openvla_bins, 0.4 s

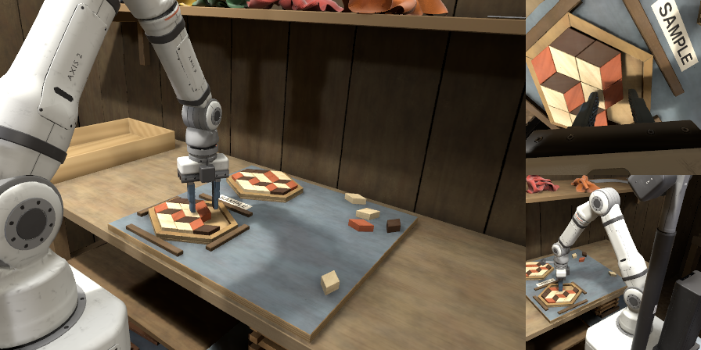R -141 72 974, -4 92 38, 92 -11 37, 44. Base. Camera 495, 4 -93 -37

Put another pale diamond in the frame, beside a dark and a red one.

151 126 105 128 132 130 103 128 128 128
